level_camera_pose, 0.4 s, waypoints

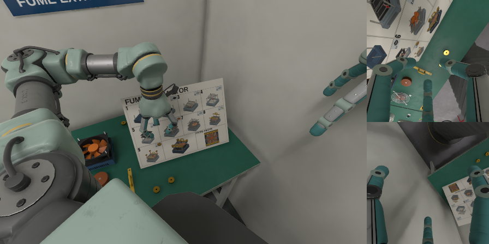R 305 215 216, -1 100 0, -79 0 62, 142, tips 0 -82 147, 71 41 147, -71 41 147. L -87 427 373, 0 100 0, 98 0 -20, 49, tips 0 33 147, 28 -16 146, -28 -16 147. Base. Head 38 46. Camera 645, 0 73 69, 100 1 0
R576554304499600500421500562142t500500500i500500500m500500500 L478607343500600500598500480049t500500500i500500500m500500500 B500500500 E500500

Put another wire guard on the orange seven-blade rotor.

R575553303500600500421500562142 L477606342500600500598500480049t500499500m500500499 B474494572
